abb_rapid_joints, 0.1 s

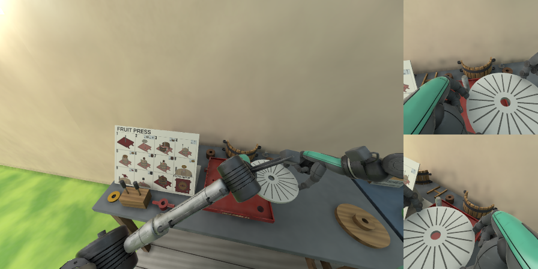R joints -15 33 36 131 69 -86 14, 355 -319 250, 0 45 -89, 100 1 1, 39, tips 12 9 124, 14 82 125, 6 43 72, -10 40 64, -21 39 58. L joints 34 -1 -62 116 2 -95 80, 353 -182 251, 2 -47 -88, -100 -3 0, 41, tips 11 -8 124, 13 -86 125, 6 -44 71, -10 -41 62, -21 -39 57. Torso joints 351. Base. Camera 102 -6 623, 80 -5 -60, -6 -100 0
T_ROB_R: MoveAbsJ [-15.3,33.0,36.3,131.2,69.3,-85.8,13.8], vmax, fine, tool0;
T_ROB_R: g_MoveTo 38.9;
T_ROB_R: Set_thumb [12.0,8.9,124.4];
T_ROB_R: Set_index [13.7,82.2,125.0];
T_ROB_R: Set_middle [6.3,43.5,71.8];
T_ROB_R: Set_ring [-9.9,39.9,64.2];
T_ROB_R: Set_little [-21.2,39.2,57.7];
T_ROB_L: MoveAbsJ [34.4,-1.2,-61.8,115.7,2.0,-94.6,79.8], vmax, fine, tool0;
T_ROB_L: g_MoveTo 41.5;
T_ROB_L: Set_thumb [10.9,-8.3,124.2];
T_ROB_L: Set_index [13.2,-85.7,125.1];
T_ROB_L: Set_middle [6.3,-43.8,70.8];
T_ROB_L: Set_ring [-9.6,-40.8,62.5];
T_ROB_L: Set_little [-21.2,-39.3,56.6];
Set_torso [351.1];
Set_base [0.0,0.0,0.0];

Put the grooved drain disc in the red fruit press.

T_ROB_R: MoveAbsJ [-5.9,38.6,26.5,128.5,67.0,-84.8,21.4], vmax, fine, tool0;
T_ROB_R: g_MoveTo 18.3;
T_ROB_R: Set_thumb [15.5,20.9,123.9];
T_ROB_R: Set_index [15.6,73.4,125.5];
T_ROB_R: Set_middle [6.3,43.5,68.9];
T_ROB_R: Set_ring [-9.9,39.9,61.2];
T_ROB_R: Set_little [-20.2,39.2,55.4];
T_ROB_L: MoveAbsJ [38.4,0.8,-56.0,114.4,8.6,-93.6,76.2], vmax, fine, tool0;
T_ROB_L: g_MoveTo 41.6;
T_ROB_L: Set_thumb [15.1,-8.6,124.7];
T_ROB_L: Set_index [15.2,-85.2,125.3];
T_ROB_L: Set_middle [6.3,-43.9,70.9];
T_ROB_L: Set_ring [-9.6,-40.8,63.6];
T_ROB_L: Set_little [-20.6,-39.1,56.9];
